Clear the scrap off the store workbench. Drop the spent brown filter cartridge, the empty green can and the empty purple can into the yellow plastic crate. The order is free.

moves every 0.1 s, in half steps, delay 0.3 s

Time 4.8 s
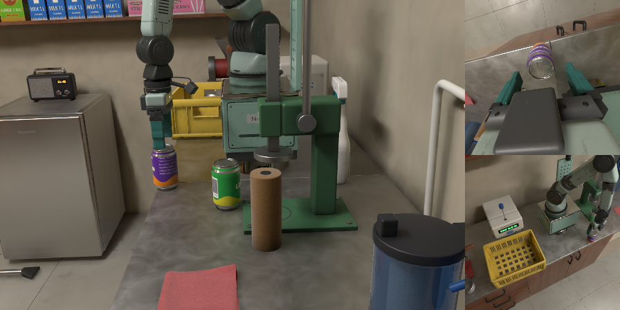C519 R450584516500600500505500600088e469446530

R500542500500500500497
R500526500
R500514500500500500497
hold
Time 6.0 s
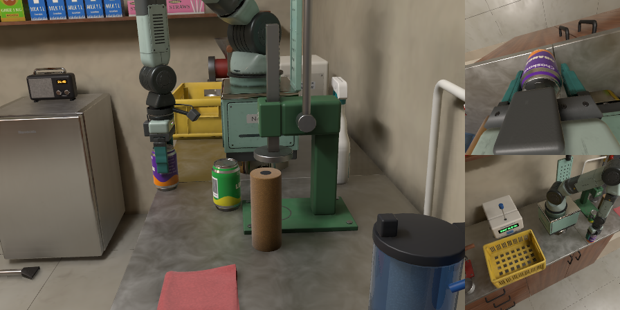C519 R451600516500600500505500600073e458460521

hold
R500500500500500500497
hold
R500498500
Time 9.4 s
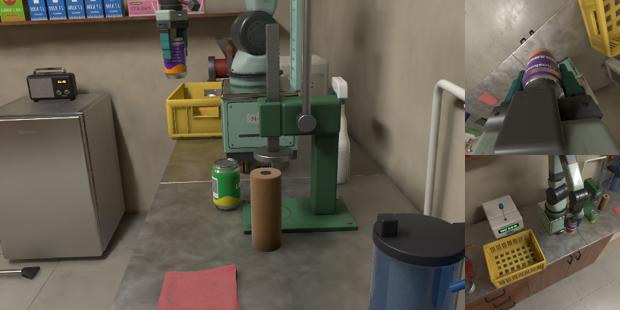C519 R456535574500600499548501588066e521428569

R527518612503524501500
R527526612502524499500
R525532608502524499500
R523540607502524499500
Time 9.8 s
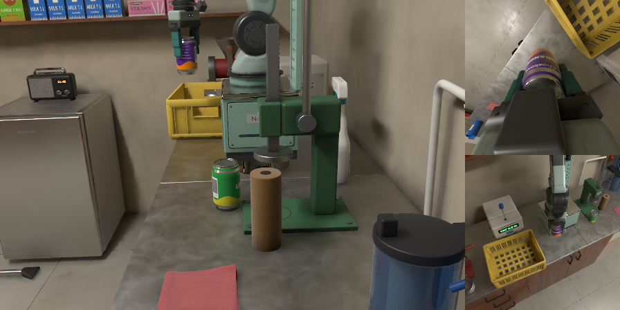C519 R462537597500600499562501578066e522428570

R523548607502524499500
R524556600504522498500
R525568595504522498500
R524582578502524499500
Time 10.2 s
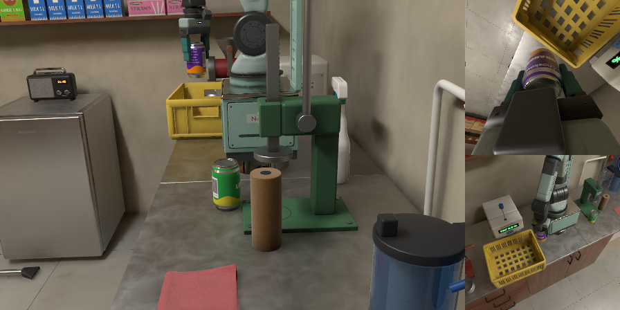C519 R468544619500600499575501567066e505428571

R523594560503526501500
R522604536503526501500
R521608514502524499500
R515610504502518499500
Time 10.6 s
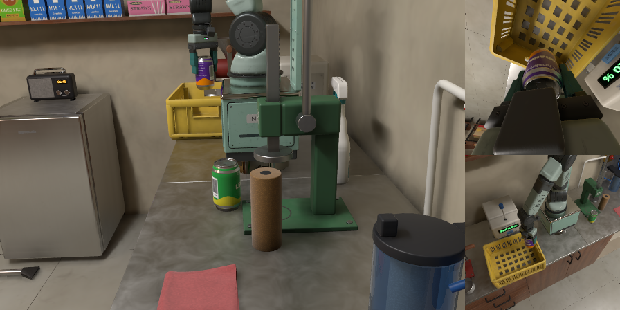C519 R473559637500600499585500553066e481435583

R511610499500514500500
R505594497
R501572497
R500548500
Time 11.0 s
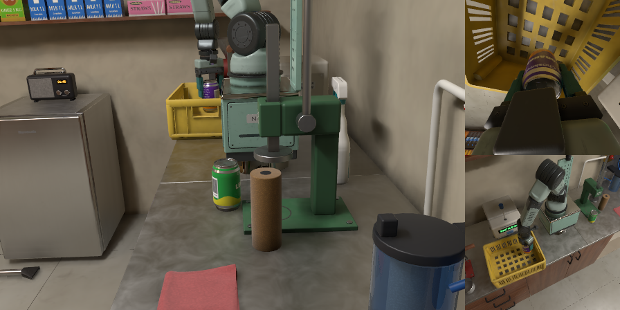C519 R476581640500600500592500539066e472447603

R500528500501502502527
R500512500
R500504500500500500500
hold
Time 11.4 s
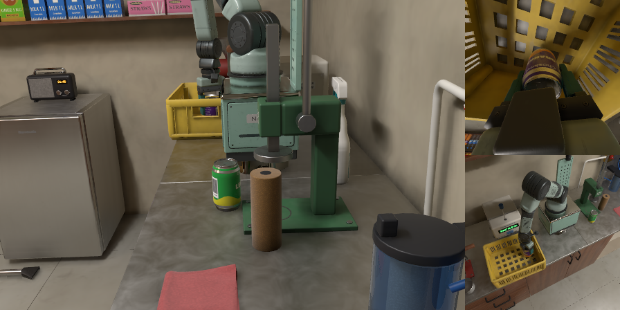C519 R477595640500600500593500537066e474457619

hold
hold
hold
hold
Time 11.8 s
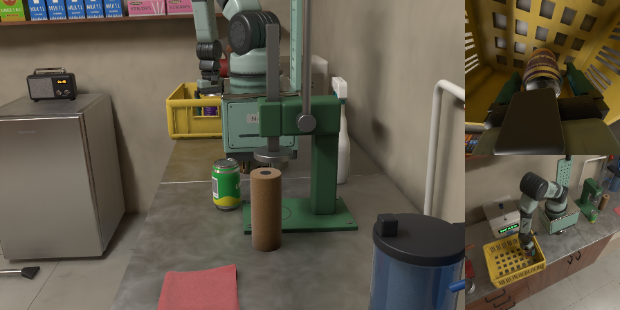C519 R477596640500600500593500537093e475458621

R500476500
R500448500
R499416498
R497400495
R488390486e495440384
R480392474
R472398454
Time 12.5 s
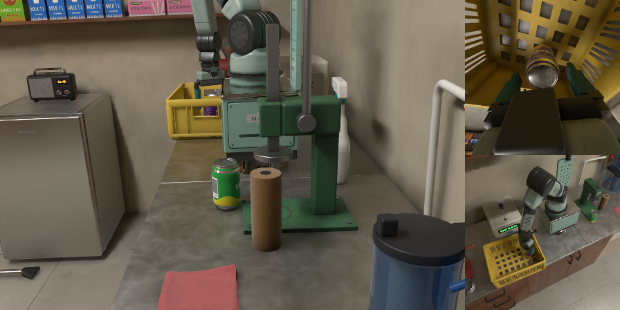C519 R477586640500600500593500537093e473451611

R468410438
R463420422499498498500
R463432413
R463442404
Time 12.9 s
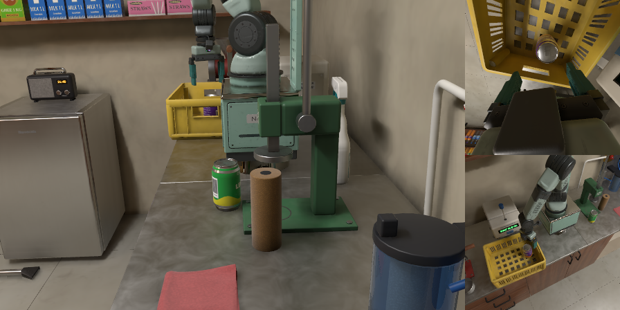C519 R473564634500600500593500537093e476439587

R464448397
R465454395500498500500
R468462397
R472466395
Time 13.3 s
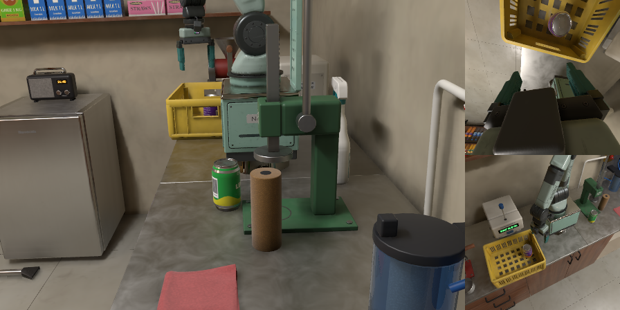C519 R466549617500600500593500538093e494430570

R474470390
R477474388
R480478385
R488486383
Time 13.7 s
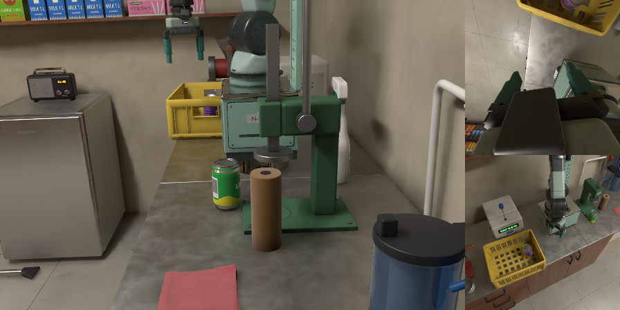C519 R459540595500600501592499539093e517428573

R493492380498498501500
R502498380
R510504383
R519510383497500499500
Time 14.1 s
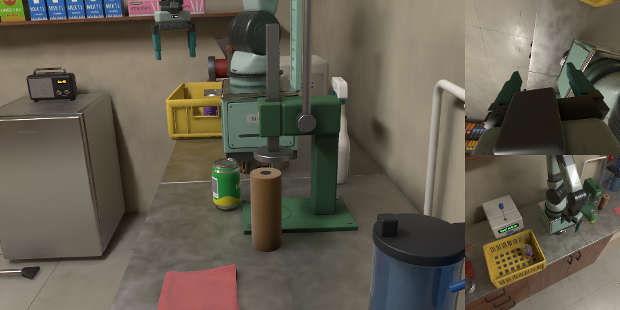C519 R455536572500600501592499539093e520428574

R526516384
R533522387
R538530389497498499500
R543538395
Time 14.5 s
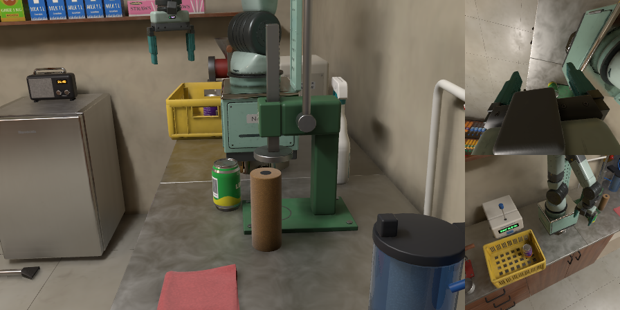C519 R457536547500600501592500540093e518428570

R549546397
R552552404
R556556407
R555560409
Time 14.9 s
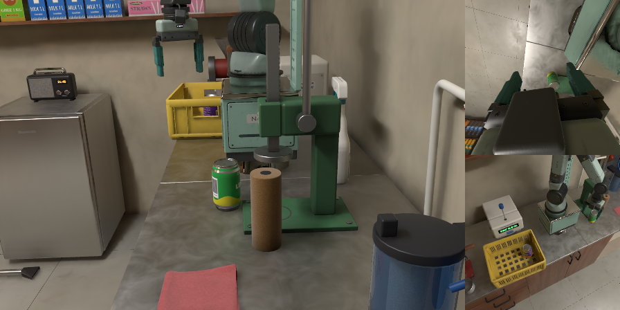C519 R464542525500600501591500541093e511428563

R553564415
R555568418497498499500
R554572421
R551580427
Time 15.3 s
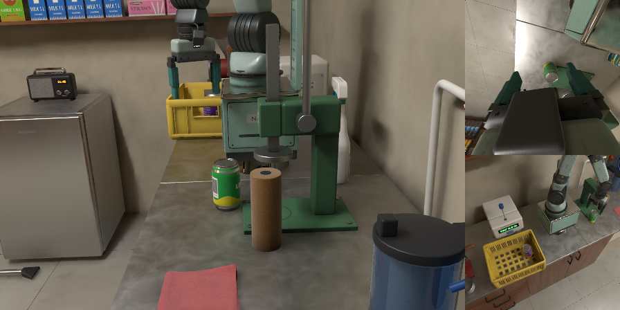C519 R475553506500600501591500541093e502430548

R544582437
R530570458
R517556476
R506532490
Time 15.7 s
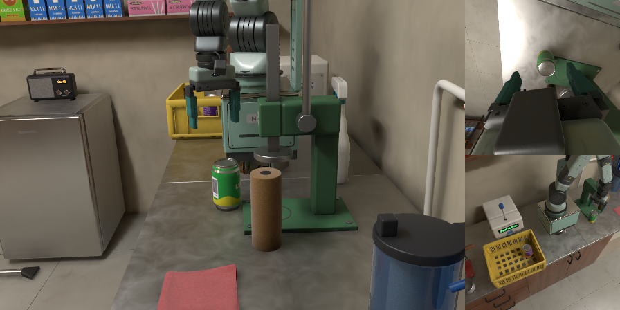C519 R486568490499600501591500542093e497437527

hold
hold
hold
R501518497500500500497
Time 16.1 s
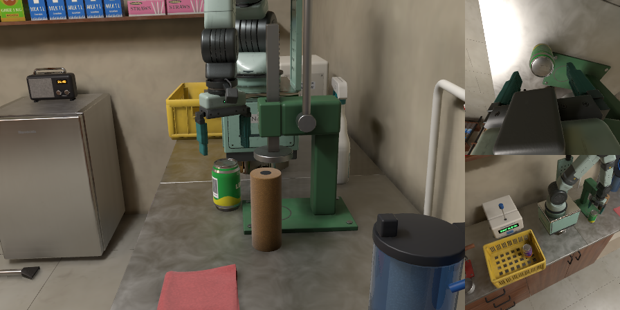C519 R491579484500600500591500541093e496445513

R502536495
R504556494
R502568495500500500497
R501568497
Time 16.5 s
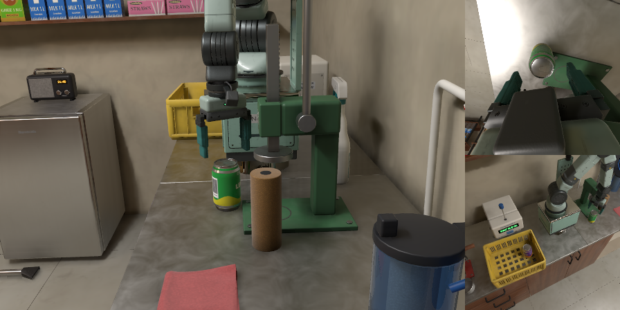C519 R491582483500600500591500541093e496445512

R502556499500500500497
R500540500
R500528500498500501497
R500514500
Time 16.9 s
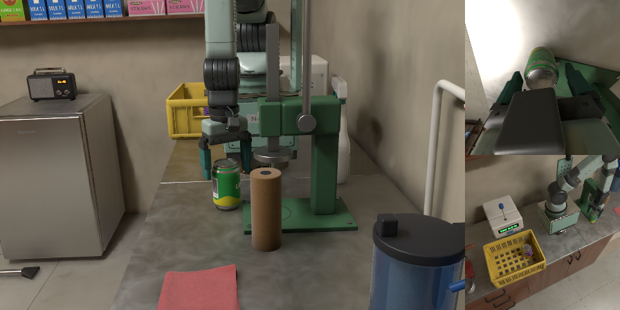C519 R491595482500600500591500541085e495455501

R500504500500500500497
hold
R500500500500500500497
R500500500
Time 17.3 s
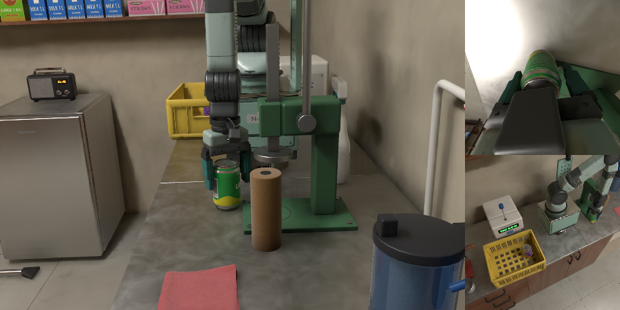C519 R491600483500600500591500541079e495461496

R500500500500500500497
hold
R500500500500500500497
hold
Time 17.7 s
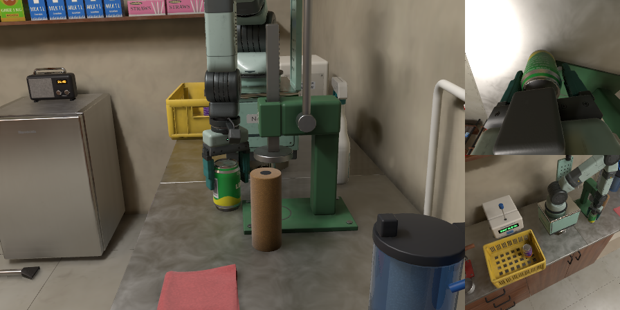C519 R491600482500600500591500541073e495461496

R500500500500500500497
hold
R500500500500500500497
hold
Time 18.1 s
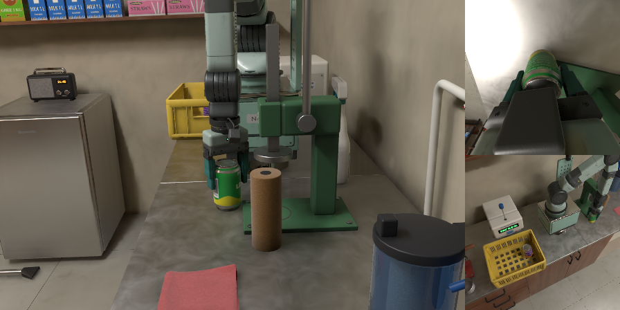C519 R491600482500600500591500541067e495461496

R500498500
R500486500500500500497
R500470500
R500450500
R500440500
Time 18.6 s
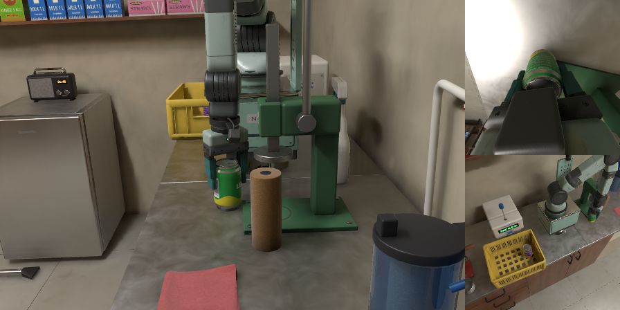C519 R491600482500600500591500541066e495461496

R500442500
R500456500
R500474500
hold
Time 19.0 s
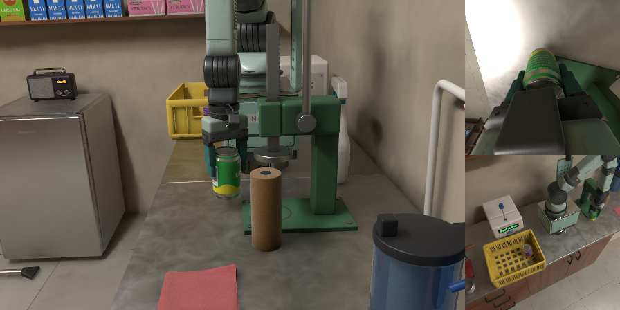C519 R491590482500600500591500541066e496453503

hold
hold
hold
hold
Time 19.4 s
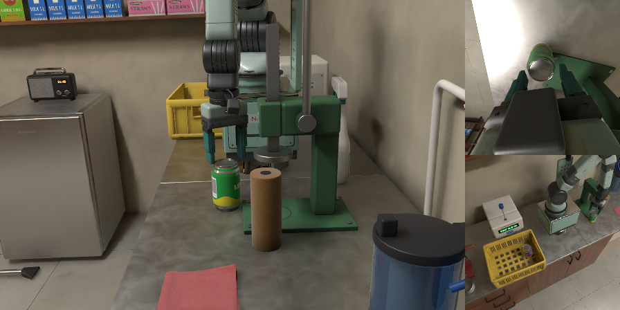C519 R491584482500600500591500541066e497448508

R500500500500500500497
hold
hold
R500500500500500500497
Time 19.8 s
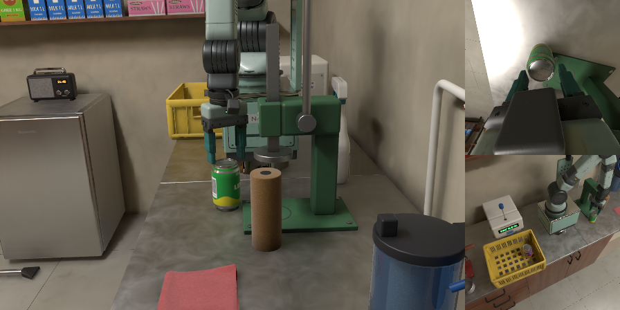C519 R491584482500600500591500541063e497448508

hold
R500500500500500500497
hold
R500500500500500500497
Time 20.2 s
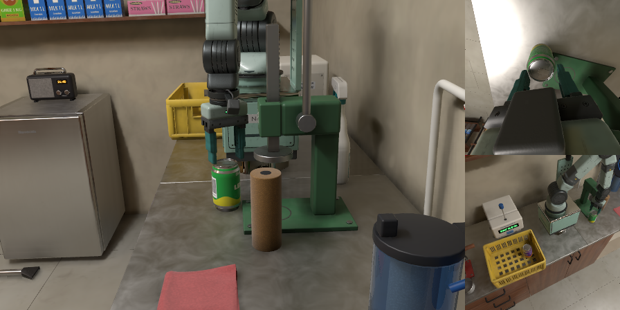C519 R491584482500600500591500541058e497448508

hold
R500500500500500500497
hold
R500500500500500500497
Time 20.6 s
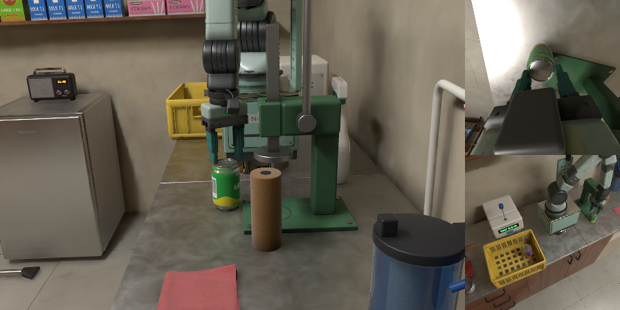C519 R491584482500600500591500541052e497448508

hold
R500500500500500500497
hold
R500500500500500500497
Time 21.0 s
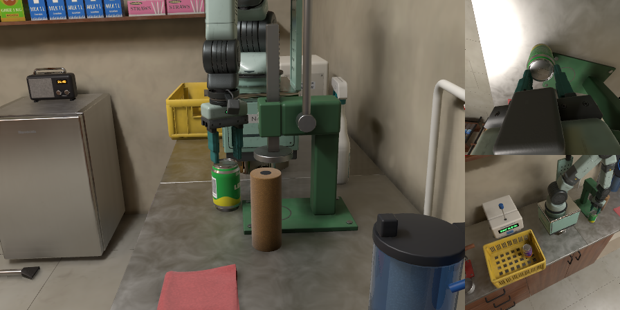C519 R491584482500600500591500541046e497448508

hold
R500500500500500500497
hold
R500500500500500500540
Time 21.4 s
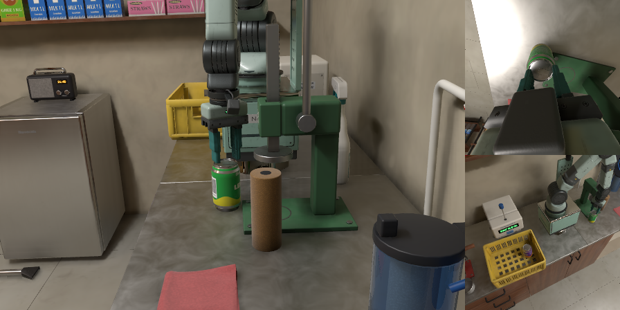C519 R491584482500600500591500541040e497448508

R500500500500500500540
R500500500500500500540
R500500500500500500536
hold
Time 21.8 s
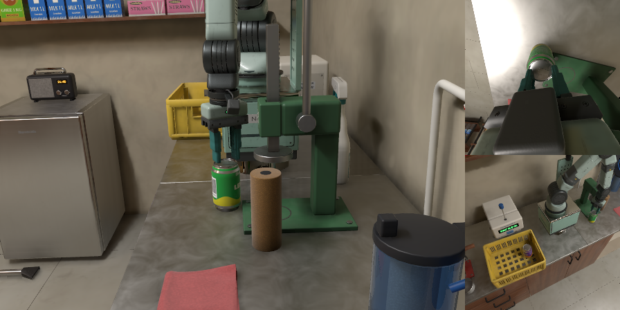C519 R491584482500600500591500541037e497448508

hold
hold
R500514500
R501534497
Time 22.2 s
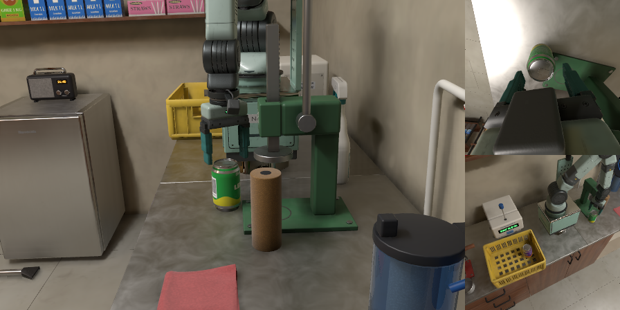C519 R491584482500600500591500541079e497448508

R501552497
R501562497
R500556500
R500542500
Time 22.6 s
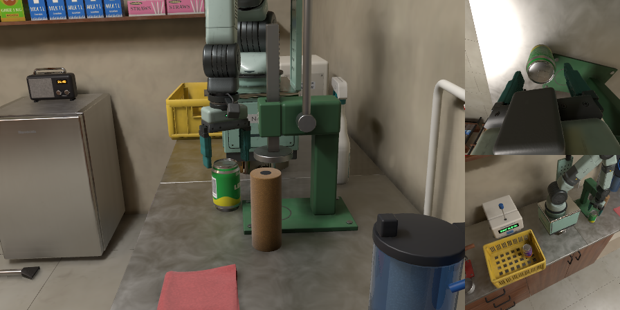C519 R491588482500600500591500541084e496451505

R499520498
R499508498
R500502500
R501500502500500500497
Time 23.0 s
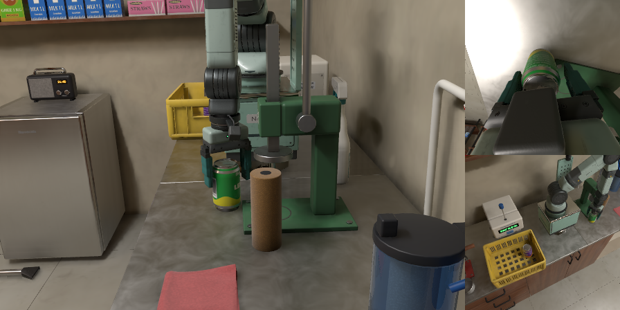C519 R491598482500600500591500541084e495460496

hold
hold
R500500500500500500497
R500500500500500500497
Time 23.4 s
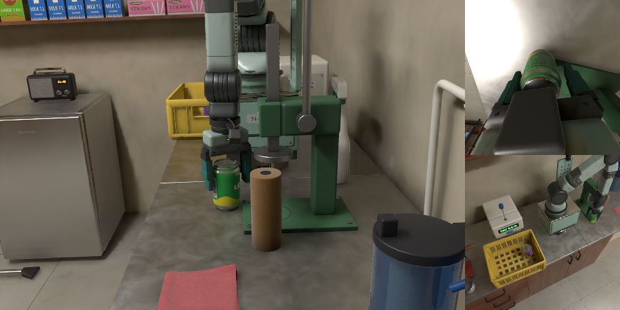C519 R491600482500600500591500541084e495461496

hold
R500500500500500500497
hold
R500500500500500500497
